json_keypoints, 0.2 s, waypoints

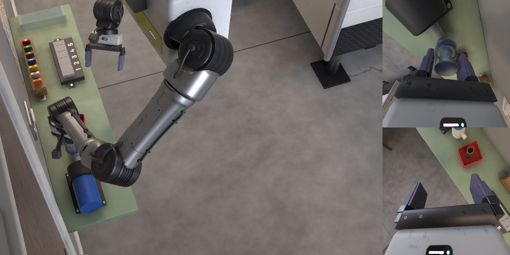R 152 -185 204, 42 55 -72, 79 -61 0, 94. L 351 -32 104, 0 0 -100, 60 -80 0, 49. Base. Camera 546 993 1803, -28 -44 -85, -87 50 2
{"right": {"points": [100.9, -250.5, 290.6, 106.9, -149.9, 204.1, 197.0, -219.7, 204.2]}, "left": {"points": [350.7, -32.4, 223.9, 371.3, -59.8, 103.9, 329.9, -5.0, 103.9]}, "base": [0.0, 0.0, 0.000]}

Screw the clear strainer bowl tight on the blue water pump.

{"right": {"points": [100.2, -250.9, 290.7, 106.0, -150.3, 204.1, 196.2, -220.1, 204.1]}, "left": {"points": [349.0, -33.9, 224.1, 370.8, -69.5, 104.0, 327.0, 1.8, 104.1]}, "base": [0.1, 0.0, 0.000]}
